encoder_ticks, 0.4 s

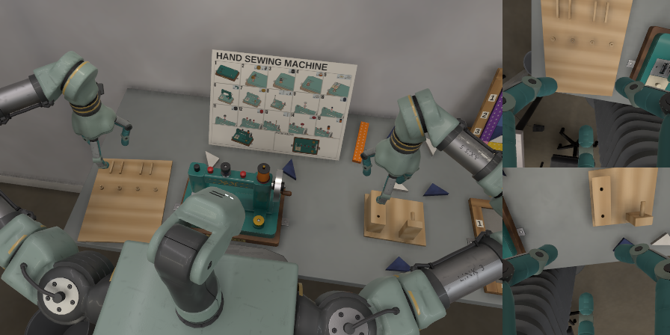R joints 109 64 -92 116 -118 123 -41, 408 -331 256, 0 1 -100, -62 -79 0, 70, tips 0 -43 147, 37 21 147, -37 21 147. L joints 125 62 -114 116 -108 109 -33, 409 332 255, 0 0 -100, 66 -75 0, 70, tips 0 43 146, 37 -22 146, -37 -22 146. Torso joints 409. Base. Camera -129 -91 1047, 56 7 -83, 14 -99 1
3286,2780,996,3372,700,3444,1579,70,0,-43,147,37,21,147,-37,21,147,3474,2756,746,3371,819,3290,1667,70,0,43,146,37,-22,146,-37,-22,146,409,0,0,2048

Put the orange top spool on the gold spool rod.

done
